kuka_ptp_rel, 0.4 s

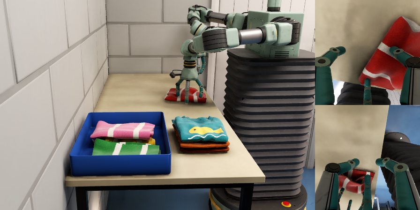R joints 102 44 -110 134 -119 89 92, 359 -180 109, 1 1 -100, -87 49 0, 46, tips 0 -31 147, 27 16 146, -27 16 146. L joints 88 22 -105 107 -123 90 13, 442 59 38, 0 0 -100, 69 -72 0, 116, tips 0 66 147, 57 -33 146, -58 -33 147. Torso joints 326. Base. Camera 722 1603 506, -8 -95 -31, -100 8 1

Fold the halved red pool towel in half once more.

R: PTP_REL {A1 0.06, A2 0.04, A3 0.04, A4 0.32, A5 -0.10, A6 0.07, A7 0.26}
R: GRIP(46.8)
L: PTP_REL {A1 0.09, A2 0.08, A3 0.03, A4 0.38, A5 -0.12, A6 0.09, A7 0.27}
